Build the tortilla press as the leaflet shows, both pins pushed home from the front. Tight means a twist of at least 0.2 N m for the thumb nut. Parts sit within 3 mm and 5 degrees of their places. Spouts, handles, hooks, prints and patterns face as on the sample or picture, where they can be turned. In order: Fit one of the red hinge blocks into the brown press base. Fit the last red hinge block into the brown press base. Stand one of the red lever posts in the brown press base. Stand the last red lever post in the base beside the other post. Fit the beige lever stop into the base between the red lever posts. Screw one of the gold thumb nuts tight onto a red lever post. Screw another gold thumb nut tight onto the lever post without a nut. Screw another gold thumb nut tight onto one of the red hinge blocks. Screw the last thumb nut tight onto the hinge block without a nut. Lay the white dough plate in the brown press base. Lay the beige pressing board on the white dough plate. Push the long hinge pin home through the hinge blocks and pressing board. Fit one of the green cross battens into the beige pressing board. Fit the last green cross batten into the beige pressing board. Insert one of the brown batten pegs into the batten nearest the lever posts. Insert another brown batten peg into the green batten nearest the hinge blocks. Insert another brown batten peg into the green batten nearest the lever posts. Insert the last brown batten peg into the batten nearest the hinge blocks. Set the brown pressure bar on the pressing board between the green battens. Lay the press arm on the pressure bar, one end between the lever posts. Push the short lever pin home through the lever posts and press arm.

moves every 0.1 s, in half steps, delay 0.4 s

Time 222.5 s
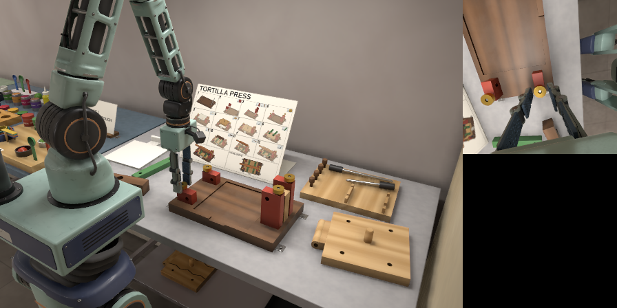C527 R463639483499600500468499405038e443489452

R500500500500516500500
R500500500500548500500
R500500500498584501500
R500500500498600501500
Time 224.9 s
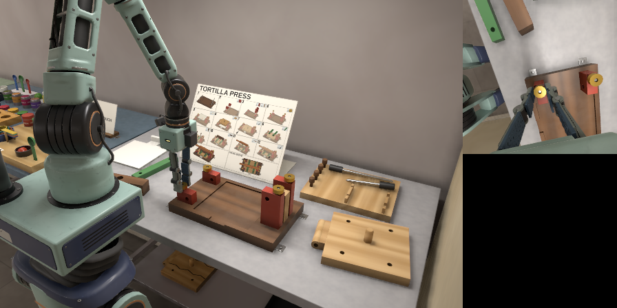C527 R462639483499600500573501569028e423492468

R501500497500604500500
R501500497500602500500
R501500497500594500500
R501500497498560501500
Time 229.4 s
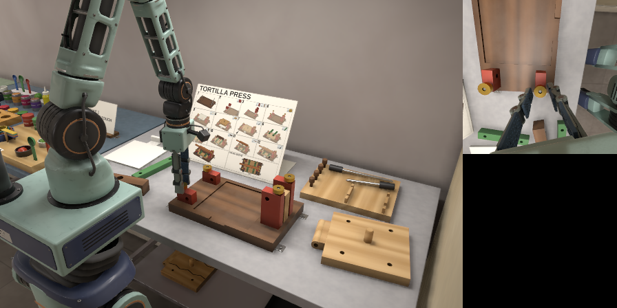C527 R462639483500600500475500403038e443489452

R500500500500586500500
R500500500500602500500
R500500500500604500500
R502500499500606500500
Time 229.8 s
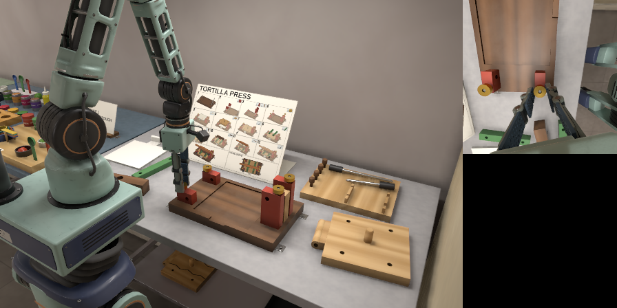C527 R462639483500600500459500409028e442489452

R502500499500606500500
R502500499500604500500
R502500499501604502500
R502500499501606502500
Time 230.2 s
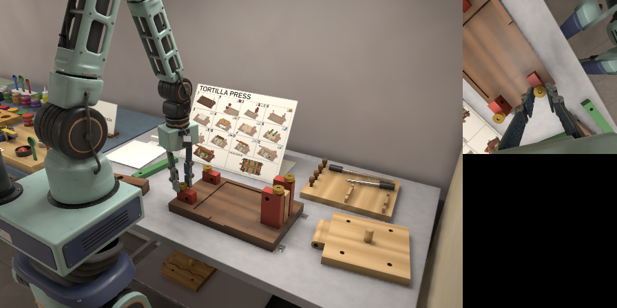C527 R462639483500600500410500456028e439489455

R502500499500606500500
R502500499500604500500e476504522
R502500499501604502500
R502500499501604502500
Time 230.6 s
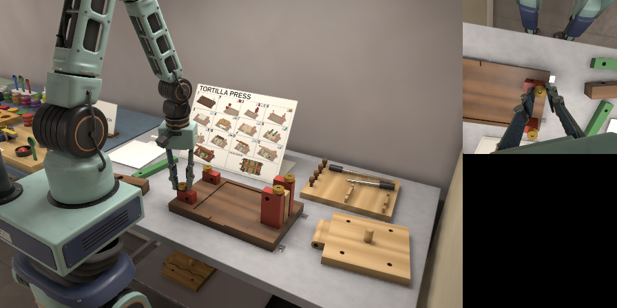C527 R462639483500600500406500534028e435489458

R502500499500604500500
R502500499500606500500
R502500499500604500500
R502500499500604500500
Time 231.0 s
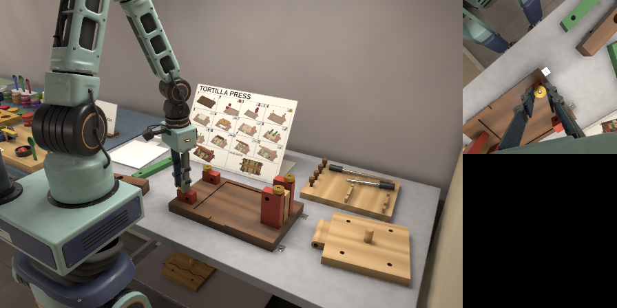C527 R462639483500600500458500591028e430490463

R502500499500598500500
R502500499500576500500
R502500499502548499500
R502500499502536499500
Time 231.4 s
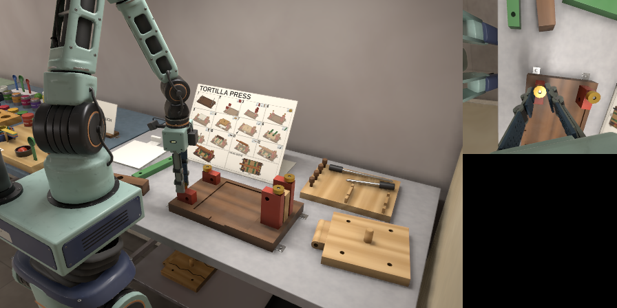C527 R462639483500600500536501593028e425491467

R502500499500534500500
R502500499500534500500
R502500499500532500500
R502500499500532500500
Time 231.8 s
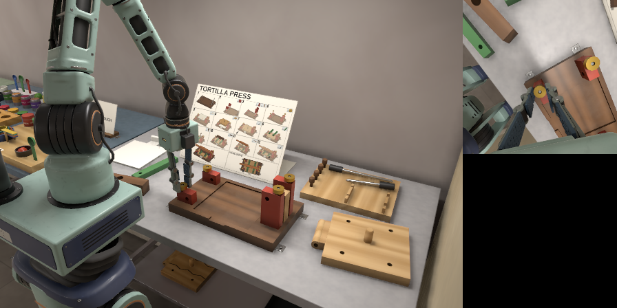C527 R462639483499600500578501563028e422492470

R502500499500532500500
R502500499500534500500e484506512
R502500499500534500500
R502500499500534500500
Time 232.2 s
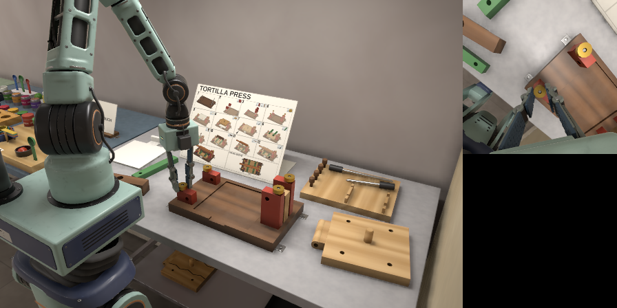C527 R462639483499600500591501541028e420493471

R500500500500500500500
hold
hold
hold
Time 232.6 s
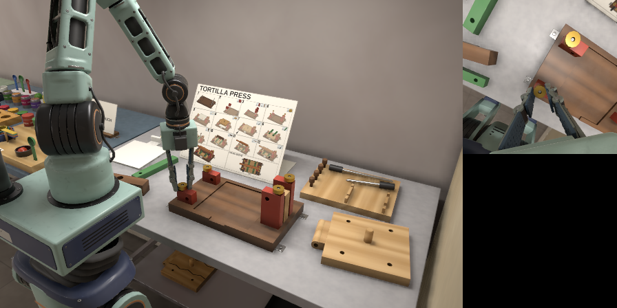C527 R462639483499600500599501517028e417495473

hold
R500500500500500500500
R500500500500510500500
R500500500500518500500
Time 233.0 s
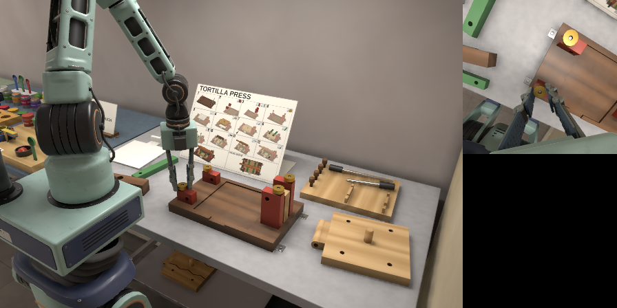C527 R462639483499600500598501519028e418494473

R500500500500516500500
R500500500500510500500
hold
hold
R500500500500502500517
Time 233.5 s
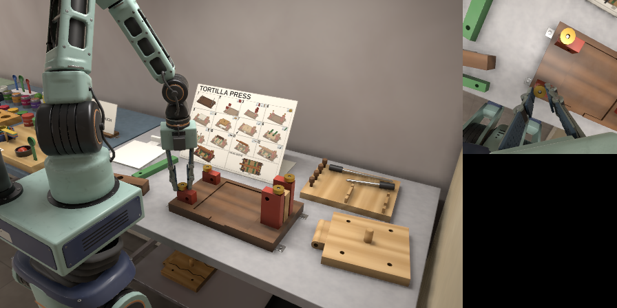C527 R462639483499600500599501512028e417495473

hold
hold
hold
hold
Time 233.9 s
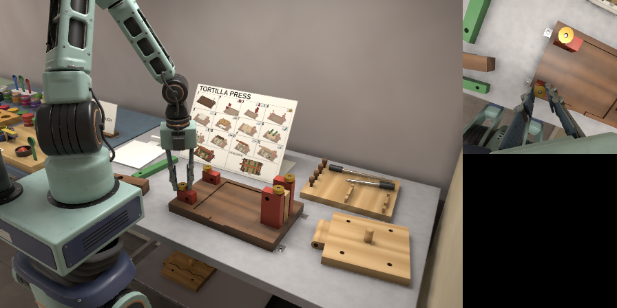C527 R462639483499600500599501510028e417495474

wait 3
R500484500
R499466503500496500500
R492458521500476500500
R486460542500456500500
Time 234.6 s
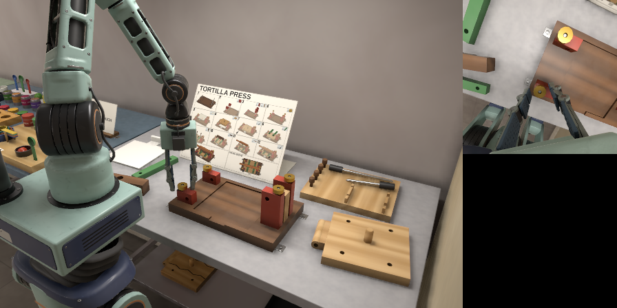C527 R462639483499600500600501510045e417495474

R481478557499442498500
R478498563499434498500
R475506570500430500500
R475506570501428502500
